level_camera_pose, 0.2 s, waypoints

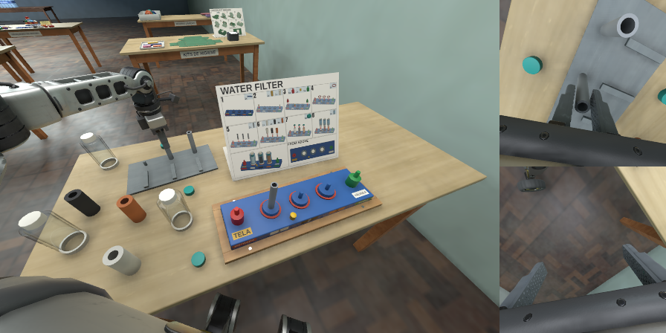R 491 236 89, 0 100 1, 17 -1 98, 110. L -300 381 487, 0 100 0, 58 0 -82, 23. Base. Head 15 46. Camera 464, 0 72 70, 100 0 0
R623559272500600501517499598110 L425595372500600500558500418023 B500500500 E500500

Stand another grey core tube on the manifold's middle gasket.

L425595372500600500558500418005
